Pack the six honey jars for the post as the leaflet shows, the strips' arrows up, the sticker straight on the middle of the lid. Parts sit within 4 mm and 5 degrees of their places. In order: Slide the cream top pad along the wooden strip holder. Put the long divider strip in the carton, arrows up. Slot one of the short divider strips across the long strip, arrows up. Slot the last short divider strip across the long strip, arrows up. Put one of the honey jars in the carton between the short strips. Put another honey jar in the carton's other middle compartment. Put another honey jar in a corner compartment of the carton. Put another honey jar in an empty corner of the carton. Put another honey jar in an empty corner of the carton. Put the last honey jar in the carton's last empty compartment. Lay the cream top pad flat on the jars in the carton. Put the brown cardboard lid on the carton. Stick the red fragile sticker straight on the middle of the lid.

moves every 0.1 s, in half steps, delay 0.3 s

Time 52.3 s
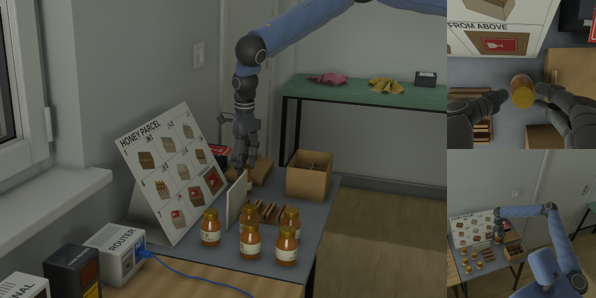C520 R516641615501600503537496593041t500467676i515531678m485531678e605507651

Rt500504500i500496500m500500499
Rt500501500i500499500m500498499
Rt500504499i500497499m500495499
Rt500507497i500494498m500491498
Rt500508497
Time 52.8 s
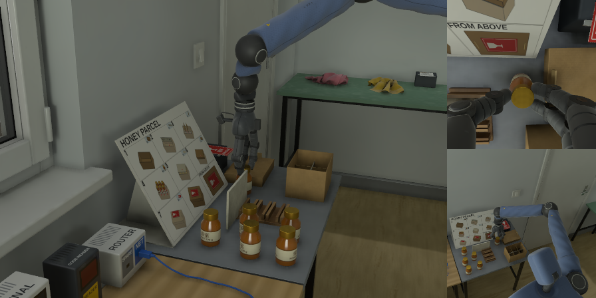C520 R516641615501600504537496593030t500473677i515525678m485527678e605507651

Rt500509497i500493498m500491498
hold
Rt500509497i500493498
Rt500510497
R502494498i500493498m500491497
R502482498m500490497
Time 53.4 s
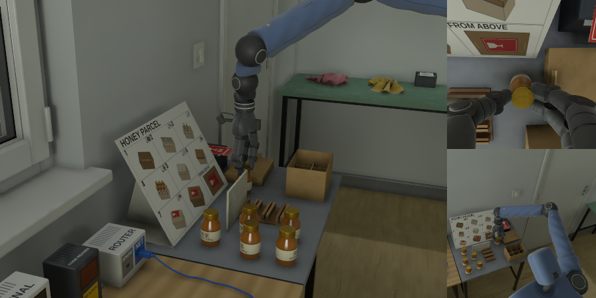C520 R516641615501600503537496593028t500474676i515524678m485525678e605507651

R500464498t500511497
R500434498i500492498
R502408498t500512496i500491497m500489497
R510394501500502500500
R524398503500504500500e527440511
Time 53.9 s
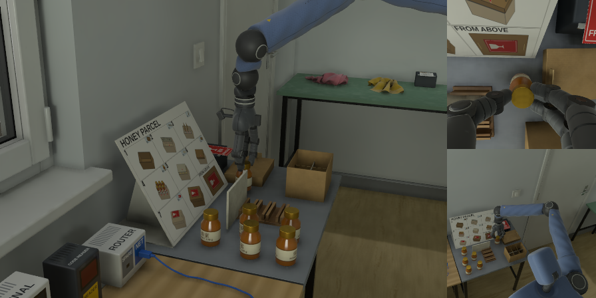C520 R516636615501600503537496593028t500474676i515524678m485525678e605505652

R549416510500506498500
R575438517500508498500
R592464523500512498500
R602484524500514498500
R606496524498512498500
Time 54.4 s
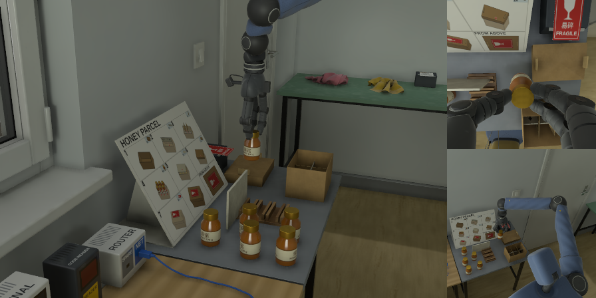C520 R524611617501600504541496591027t500474676i515523677m485525678e614488657

R604498524498512498500e569500562
R598504521500512498500e564502554
R587512516500510498500e555512547
R557520511500508498500e531520530
R526522505e509518513
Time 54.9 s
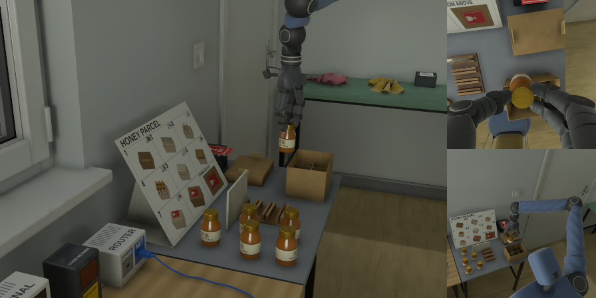C520 R552608624501600503551497586027t500474676i515523677m485525678e634484675

R508516499
hold
hold
hold
hold
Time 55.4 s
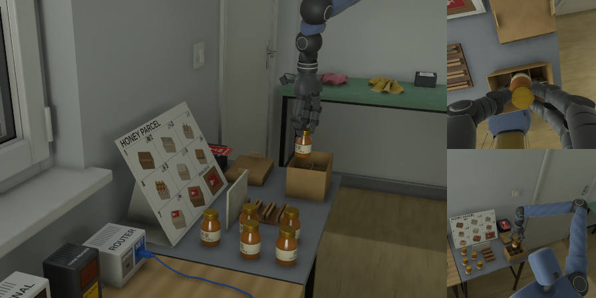C520 R562614626502600503555496583027t500474676i515523677m485525678e642487682

R500508498500500498500
R500522500
R500536500
R498542500
R498540498
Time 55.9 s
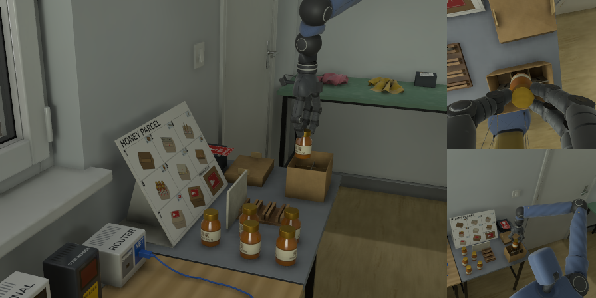C520 R562615626503600503555496583027t500474676i515523677m485525678e641488682

R500532498
R502532498
R502538498e490522499
R502544496
R502546496
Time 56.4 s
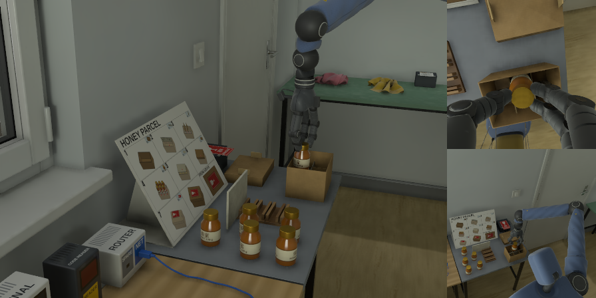C520 R562627627503600503555496583027t500474676i515523677m485525678e638495682

R502536498
R500522498t500509497i500494498m500492497
R502510496t500503499i500498499m500497499
Rt500499500i500501500m500501500
R500494498t500498500i500502500m500502500
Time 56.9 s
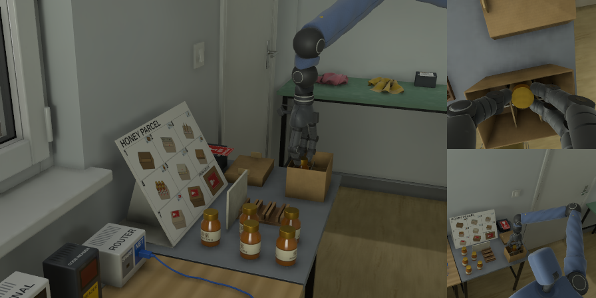C520 R562639627503600503555496583027t500474676i515523677m485525678e636501681

Rt500497500i500503500m500503500
Ri500503500m500503500
hold
hold
Ri500501500m500501500
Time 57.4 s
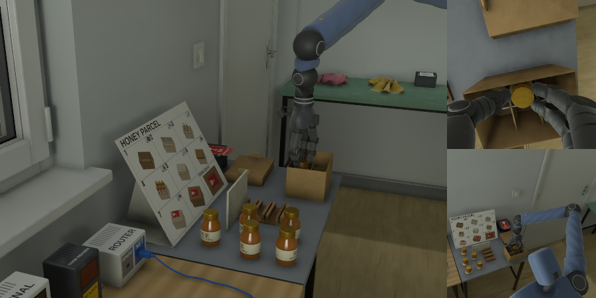C520 R562640627503600503555496583034t500471676i515526678m485528678e635503681

Rt500499500i500502500
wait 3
R502484498
R500468498t500496500i500504500m500504499
R499446494t500495500i500505500m500505499
R500430484m500504500
R494436463500498500500
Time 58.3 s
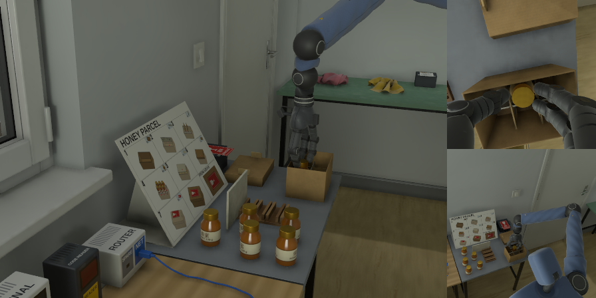C520 R562638627503600503555496583038t500469676i515529678m485530678e636502682

R489456442500496498500e471474470
R481480421500494498500e452486458
R479498405500494500500e443502453
R481508399500494500500
R481508399500492500500
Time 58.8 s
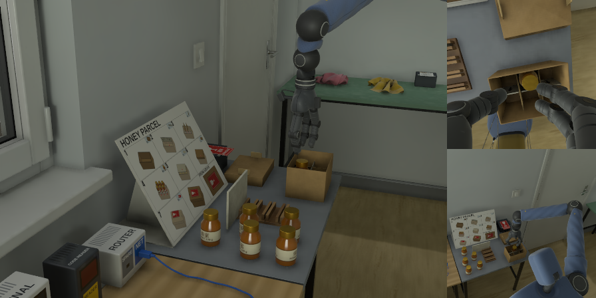C520 R560624620503600503554496584048t500464676i515534678m485534678e634493678

R481506399500492502500
R481508399500494502500
R481508401500494500500e443512437
R479508399500494500500e445512435
R479508399498494502500e448514432
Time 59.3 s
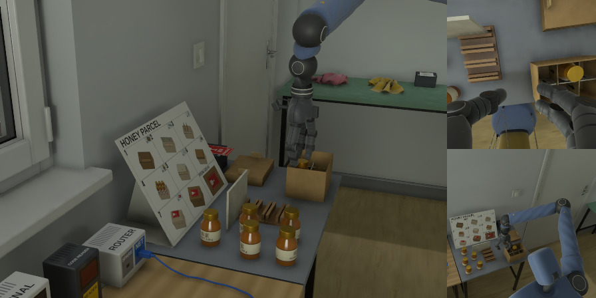C520 R554626593502600504548496588048t500464676i515534678m485534678e617495663

R479508399498494502500
R479506401500494502500
R481508401500494500500
R483506405500494500500
R486506416500494502500
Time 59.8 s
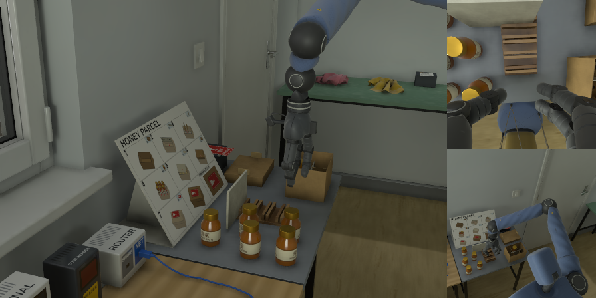C520 R548629566502600503543496590048t500464676i515534678m485534678e602497644

R489504438
R494502463500498502500
R498500482
hold
hold
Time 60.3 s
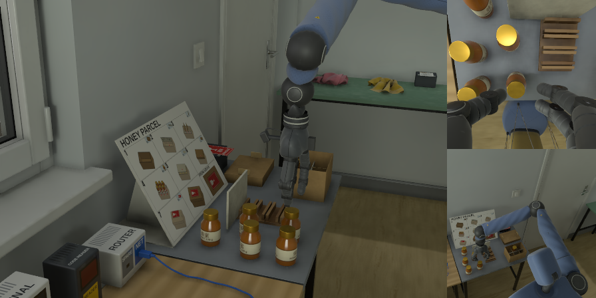C520 R543631543502600504538496592048t500464676i515534678m485534678e591501625

hold
R502508498
R502520498t500503500i500497500m500497500
R500528498500498500500i500498500
R500532498i500498500e494520495
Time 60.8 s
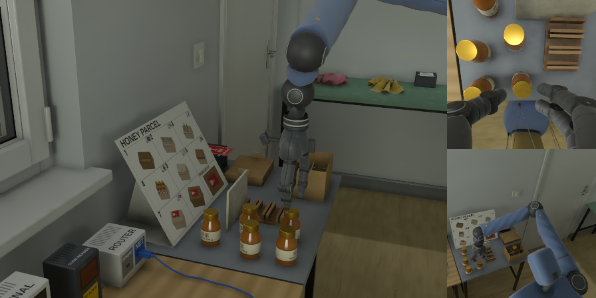C520 R543631541501600504538496592048t500464676i515534678m485534678e590501623

R502530496t500504499i500497499m500496499
R502522498t500501500i500499500m500499500
R502510498t500499500
hold
Rm500501500
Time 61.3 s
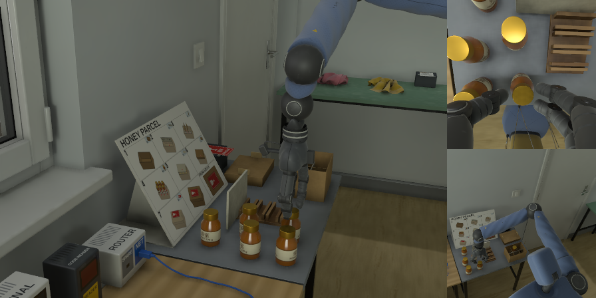C520 R543639541501600504537496593041t500468676i515532678m485531678e589506622

Rt500504500i500497500m500496500
Ri500496500m500495500
Ri500496500
Rt500504500i500496500m500495500
Rt500504500i500496500m500501500
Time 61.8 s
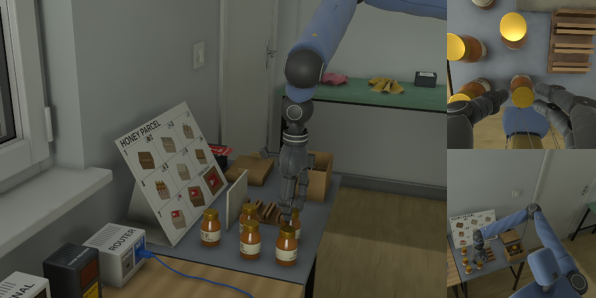C520 R543641541501600504537496593038t500469676i515530678m485529678e589507623

Rt500504500i500496500m500501500
Rt500501500i500499500m500497499
Rt500504499i500497499m500492498
R500498498t500507497i500495498m500490497
Rt500508497i500494498m500491498
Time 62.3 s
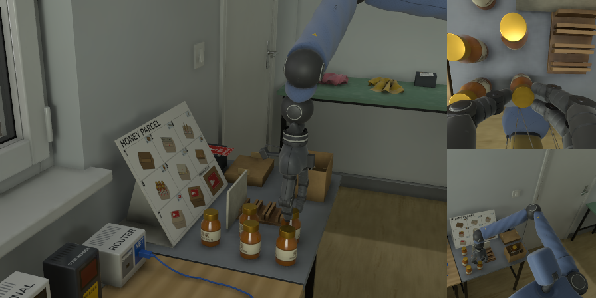C520 R543641541501600504537496593030t500474676i515525678m485528678e589507623

Rt500509497m500491498
hold
hold
R500484498
R500466498
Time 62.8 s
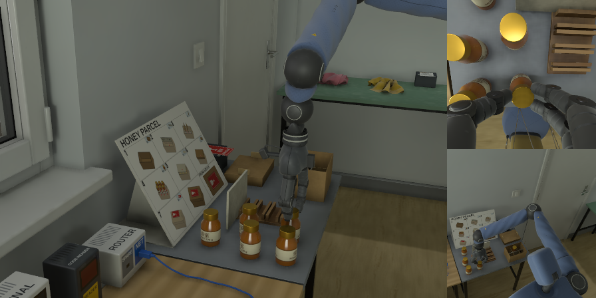C520 R543641541501600504537496593028t500474676i515524677m485525678e589507623

R500440498
R502418498i500494499
R506404503500500498500t500510497i500493498m500490497
R507402511t500512496i500492498m500488497
R512414534500496500500
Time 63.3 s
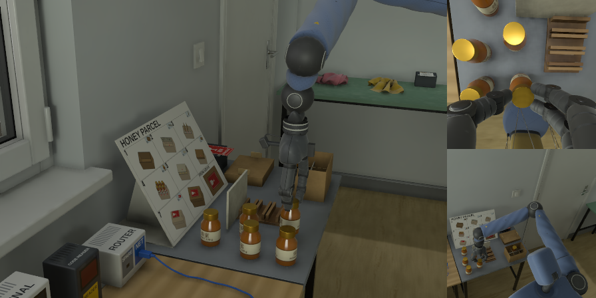C520 R543632541501600504537496593028t500474676i515524677m485525678e590503624

R522432557500492500500t500513496e540450551
R531456578500492498500m500488496e545464564
R536478587500490498500e548480574
R536492591500490498500e550490576
R536496593500490498500
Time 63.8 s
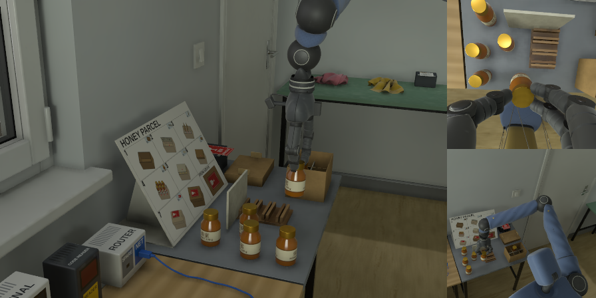C520 R547609551500600503534497594027t500474676i515523677m485525678e598487632

R538496591500488498500
R538496591502488500500
R538496591502490500500
R538496591502490498500e563496566
R536498591500490498500e565494562
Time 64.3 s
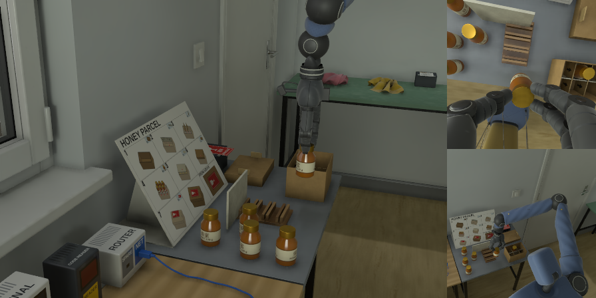C520 R557608577501600503523497597027t500474676i515523677m485525678e614483654

R536496591500490500500
R538496593502488500500
R538498591502488498500
R535504583502490498500
R528512568502492500500e554510540
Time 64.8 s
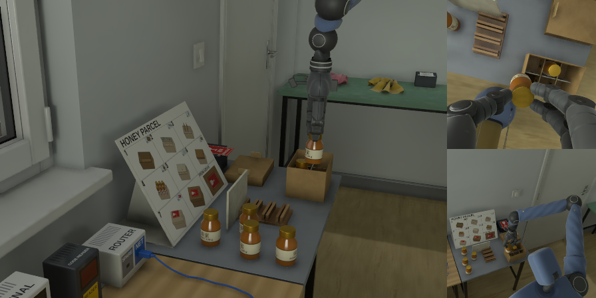C520 R567608603500600503513497599027t500474676i515523677m485525678e633482673

R517518542e529514524
R508518517e509516511
R504510502e500512504
Re500504502
R502496496500498500500
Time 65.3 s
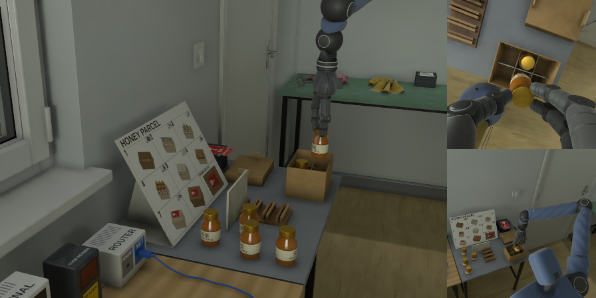C520 R574612622500600504506496600027t500475676i515523677m485525678e648484685

hold
hold
R500508498
R502522496
R504536496
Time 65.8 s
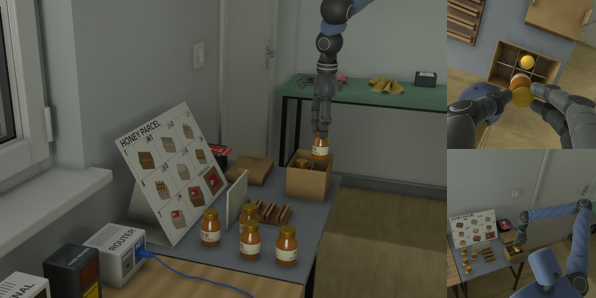C520 R575613622500600504505496600027t500475676i515523677m485525678e648485685

R504542496
R504540496
R504532496
R502534496e490520499
R500540496
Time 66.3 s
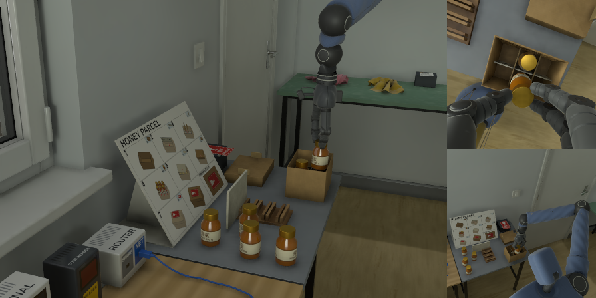C520 R575623622500600504505496600027t500475676i515523677m485525678e646490685

R500544496
R502546498
R502536498
R502522498t500509497i500495498m500491497
R502508498t500503499i500498499m500497499
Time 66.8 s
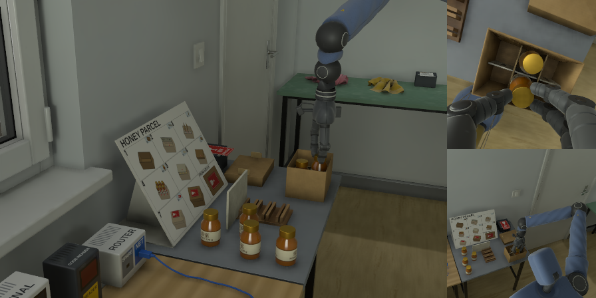C520 R575635622500600504505496600027t500475676i515523677m485525678e643496685

Rt500499500i500501500m500501500
Rt500498500i500502500m500502500
R500496496t500497500i500503500m500503500
Ri500503500m500503500
hold
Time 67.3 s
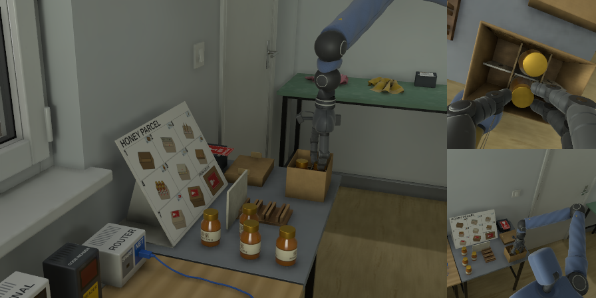C520 R576640622500600504505496600030t500473676i515524677m485526678e642501685

Rm500502500
Rt500499500i500502500m500501500
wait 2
Rt500499500
hold
R500494498
R500482498
R500466496t500496500i500505500m500504499
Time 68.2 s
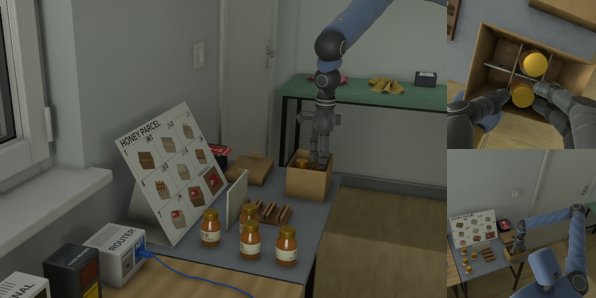C520 R576639622500600504505496600038t500469676i515529678m485530679e641501685

R497442492t500495500
R492428485e503458490
R476438465502500502500m500502500
R460462443502500504500
R446486425501498506500
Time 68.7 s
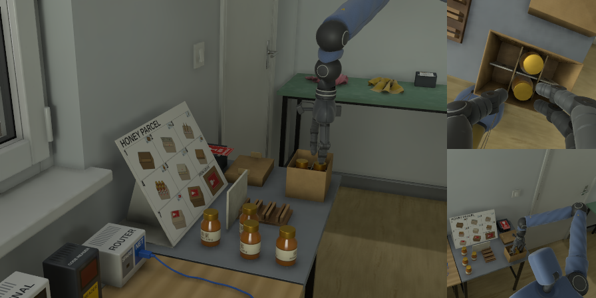C520 R575630621500600503505497600045t500465676i515533678m485533678e643497685

R439502416501498506500e432506448
R438508412501498508500e428508441
R438508412501498510500e432512442
R442506413501498510500
R440506412501498508500
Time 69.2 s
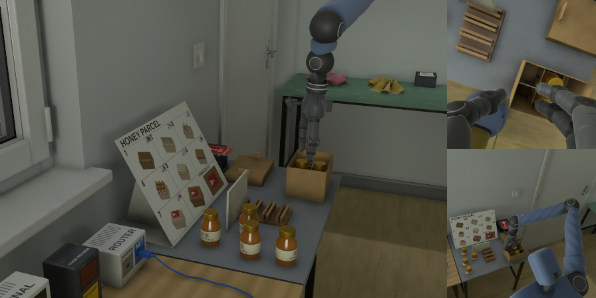C520 R561624604495600505505496600047t500464676i515534678m485534678e631491675

R438508412501498508500
R438510412499498510500
R440508412499498510500e447516434
R439506414501498510500
R438508412501498510500
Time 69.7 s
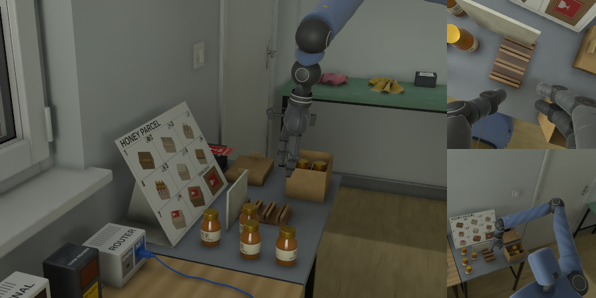C520 R543627580488599506503495600047t500464676i515534678m485534678e611495656

R440508412501498510500
R443508419501498510500
R448506428501498508500
R462504445499498506500
R476502465499498506500
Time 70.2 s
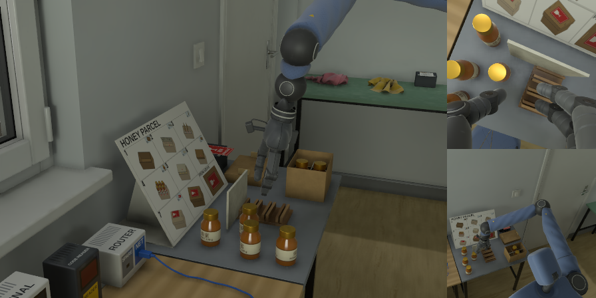C520 R526630556480598506502494600047t500464676i515534678m485534678e596499635

R490498483
hold
hold
hold
R500510498
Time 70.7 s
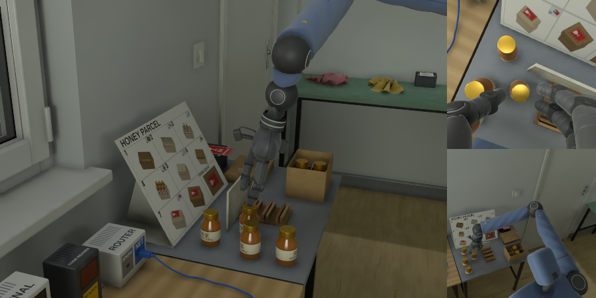C520 R518631546476597506501494600047t500464676i515534678m485534678e590502624

R502522496t500503500i500497500m500498500
R502530496i500498500
R500532496
R502530496t500504499i500497500m500497500
R502522498t500500501i500501500m500501500
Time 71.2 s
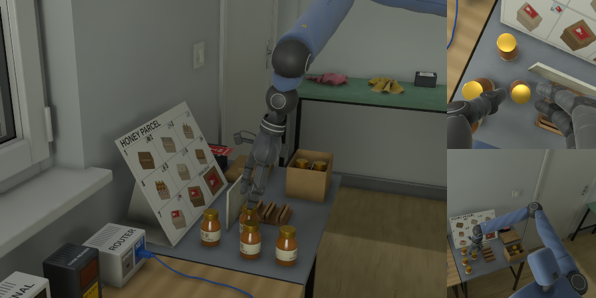C520 R518635546476597506501494600045t500465676i515533678m485533678e590504624

R502510498t500500501i500500501m500500501
Rt500499500
hold
Rt500505500i500496500m500496500
Ri500494499m500494499
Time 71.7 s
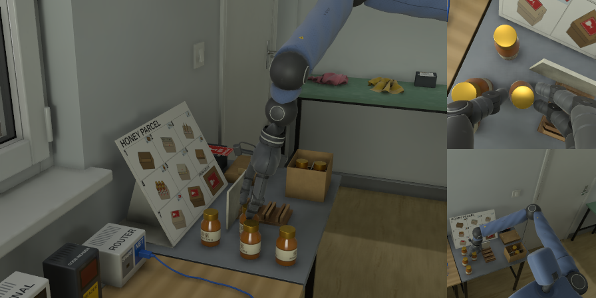C520 R518641546476597506501494600042t500467677i515532678m485532678e589508623

Rt500505500i500494499m500494499
Rt500505500i500495500m500494500
Ri500496500
Rt500504498i500498499m500497499
Rt500509497i500494498m500494498
Rt500513495i500492497m500491496
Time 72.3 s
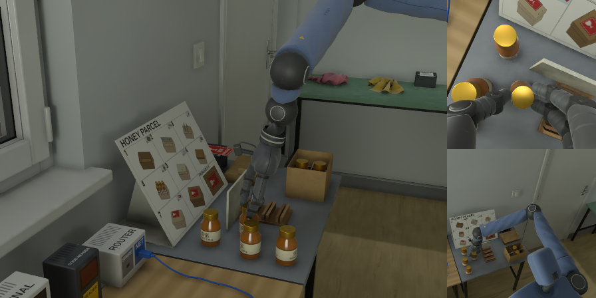C520 R518641546476597506501494600030t500473677i515526678m485526678e589509623

Rm500491497
Rm500491497
Rt500513496i500491498m500489497
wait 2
R500484498e499490494
R500466498
R500436496
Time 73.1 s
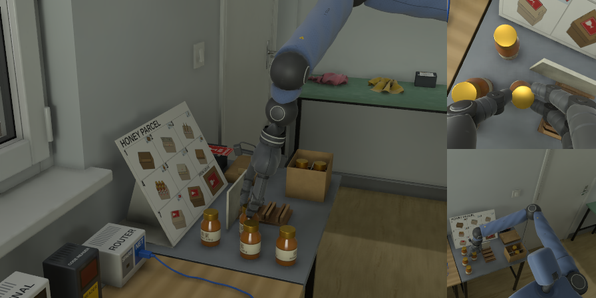C520 R518641546476597505501495600028t500475676i515525678m485526678e589509623

R502414498
R505400507502498498500
R512400516500494498500
R524414537500488500500
R536434556500482500500
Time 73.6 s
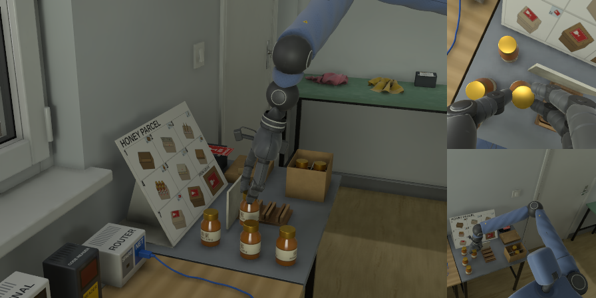C520 R518629546475597506501494600028t500475676i515525678m485526678e591500624

R544462574500476498500
R551482584500472498500e562482592
R554494589500472498500e568488594
R554494587500472498500e572496595
R556498587500472498500e576500593
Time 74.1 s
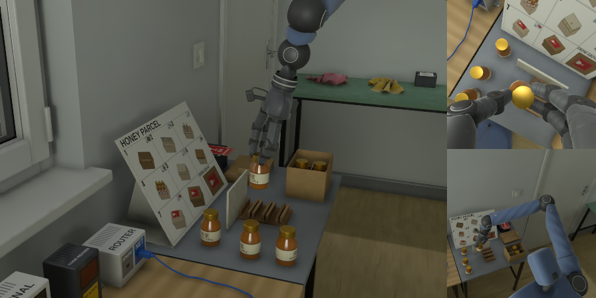C520 R525609558475597502487494599028t500475676i515525678m485526678e603486639

R556498587500472500500e580502590
R554496587500470500500e583504584
R554498589500470498500e585506580
R554498587500472498500e586510574
R554498587500472498500e590508571
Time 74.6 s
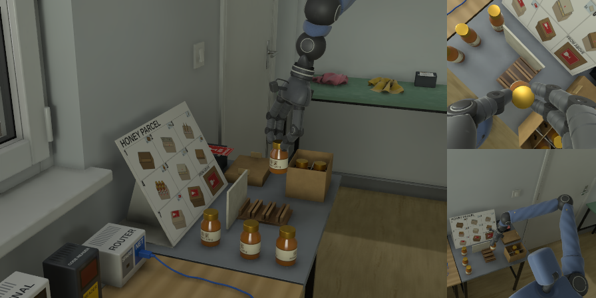C520 R541609583475597495460494592028t500475676i515525678m485526678e624483665

R549504580500474498500e582512560
R542510569500478498500e569516548
R527518541500486498500e541518531
R512520516500494500500
R504512502
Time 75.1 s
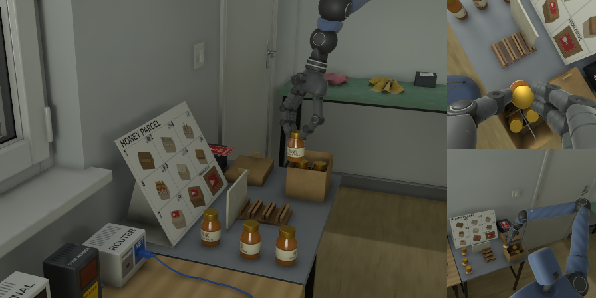C520 R555609607478597489437494577028t500475676i515525678m485526678e648484685

R502502498
hold
hold
R502508496502500500500
R501524494504500500500
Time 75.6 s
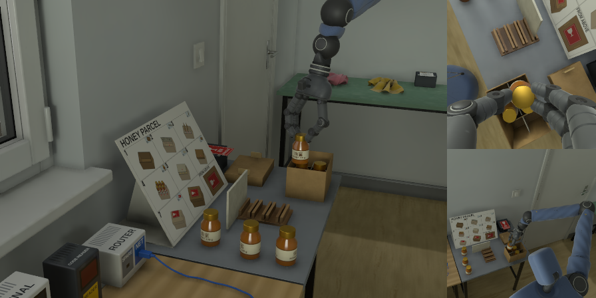C520 R559614614479597487431495573028t500475676i515525678m485526678e654488689

R497538492
R497544492
R498542496e484516496
R500534498e483502490
R502536498e483496488
